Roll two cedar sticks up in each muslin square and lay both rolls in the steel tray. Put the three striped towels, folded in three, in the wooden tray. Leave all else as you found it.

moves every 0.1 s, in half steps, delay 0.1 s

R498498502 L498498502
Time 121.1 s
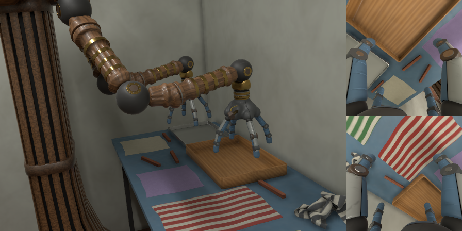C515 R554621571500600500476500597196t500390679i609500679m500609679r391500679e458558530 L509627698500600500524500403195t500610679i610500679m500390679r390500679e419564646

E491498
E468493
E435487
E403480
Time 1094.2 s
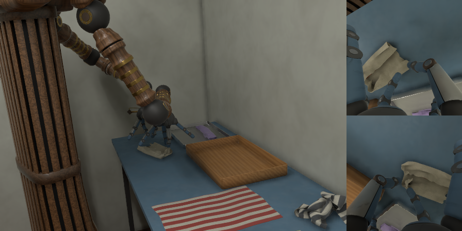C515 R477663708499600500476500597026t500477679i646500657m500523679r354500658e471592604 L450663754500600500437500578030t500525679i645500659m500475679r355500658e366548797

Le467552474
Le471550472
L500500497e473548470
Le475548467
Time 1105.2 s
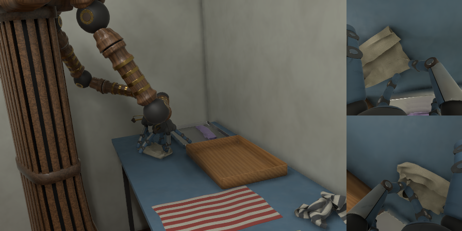C515 R474673712499600500463500593000t500495676i646500657m500514677r354500658e471591608 L458672752506600501424504565038t500529679i645500659m500471679r355500658e356575777

L498498499
hold
hold
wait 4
L498498499500506500500
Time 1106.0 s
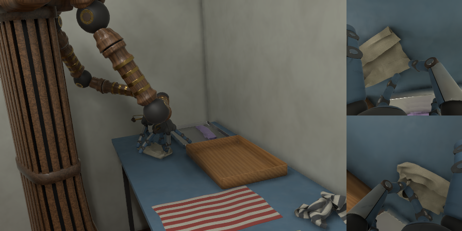C515 R474673712499600500463500593000t500495676i646500657m500514677r354500658e471591608 L458672752506600501424504565039t500529679i645500659m500471679r355500658e356575777

L496498499501512498500
L494498501501518498500
L493498502501522498500
L493498502501522498500
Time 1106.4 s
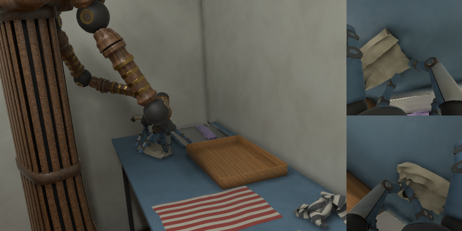C515 R474673712499600500463500593000t500495676i646500657m500514677r354500658e471591608 L457672753506600501432504573039t500529679i645500659m500471679r355500658e355573779

L492498504501522498500
L492498504501524498500
L493498502501524498500
L492498501503524500500
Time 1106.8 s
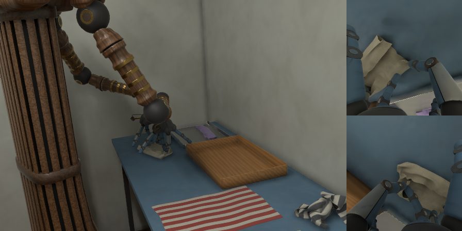C515 R474673712499600500463500593000t500495676i646500657m500514677r354500658e471591608 L456672754508600501447504585039t500529679i645500659m500471679r355500658e355570783

L492498501501524498500
L493496502501522498500
L492496504501522498500
L494498501501518498500
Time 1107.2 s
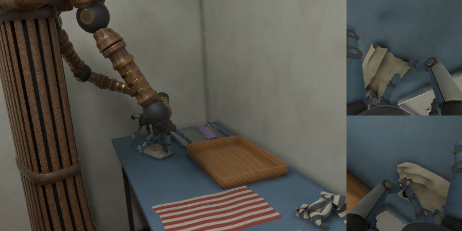C515 R474673712499600500463500593000t500495676i646500657m500514677r354500658e471591608 L454672755509600501463503593039t500529679i645500659m500471679r355500658e354566786

L496500499500512500500
L497498500500506500500
hold
hold
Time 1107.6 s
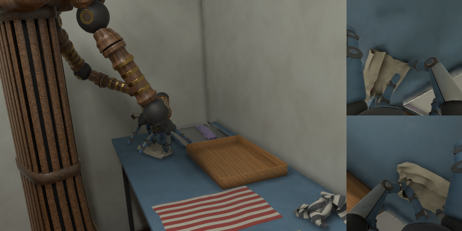C515 R474673712499600500463500593000t500495676i646500657m500514677r354500658e471591608 L454672755510600500471503596039t500529679i645500659m500471679r355500658e354565787

hold
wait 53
L502506494505500504500
L503512490508500506500
L503514490
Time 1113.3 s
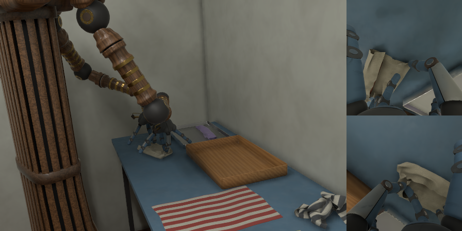C515 R474673712499600500463500593000t500495676i646500657m500514678r354500658e471591608 L454673754508600502471500596039t500529679i645500659m500471679r355500658e358566786

L503514493503500503500e522500495
L501514496
L498514499
L498508499
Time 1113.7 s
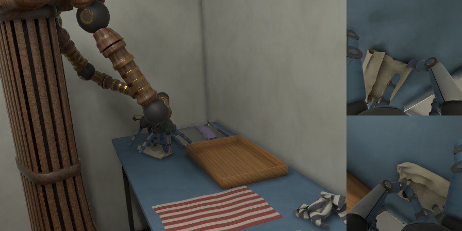C515 R474673712499600500463500593000t500495676i646500657m500514677r354500658e471591608 L454676754506600504471498596039t500529679i645500659m500471679r355500658e360566785

hold
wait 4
L498500496t500498500i501500499m500502500
L499500494t500495500m500505500
L501498493t500495500
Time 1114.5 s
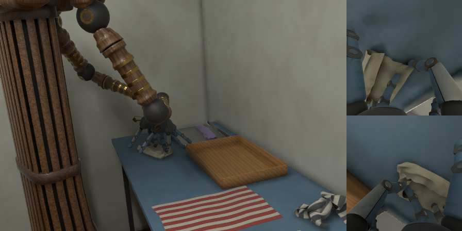C515 R474673712499600500463500593000t500495676i646500657m500514677r354500658e471591608 L454677753506600504471498596037t500528679i645500659m500472679r355500658e360567785

L501498493t500495500m500505500
L501498493t500495500m500505500
L502498494t500495500m500505500
L502500494t500495500m500505500
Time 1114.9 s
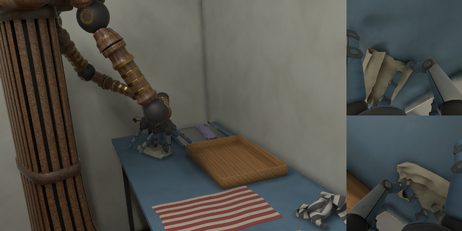C515 R474673712499600500463500593000t500495676i646500657m500514677r354500658e471591608 L455677752506600504471498596022t500520679i644500659m500478679r355500658e361567784

L499500494t500495500m500505500
L499498494t500495500m500505500
L499498494t500494500m500505500
L501498493t500494500m500506500
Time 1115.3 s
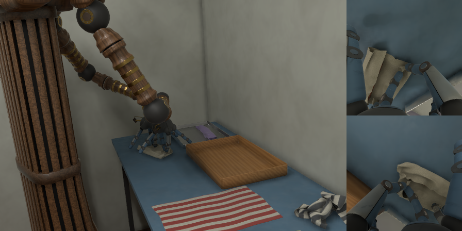C515 R474673712499600500463500593000t500495676i646500657m500514677r354500658e471591608 L455677751506600504471498596012t500515679i644500659m500483679r355500658e361567784

L501500493t500494500m500506500
L499500494t500494499m500506499
L499498494t500494500m500506500
Lt500493500m500507501
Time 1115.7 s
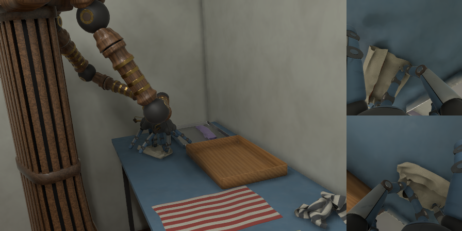C515 R474673712499600500463500593000t500495676i646500657m500514677r354500658e471591608 L455677750506600504471498596000t500508680i644500659m500489680r355500658e362568783

Lt500494500m500508501
Lt500489496m500511494r500500499
Lt500479489i498500501m500522485r503500503
Lt500471484i494500505m500533477r506500505
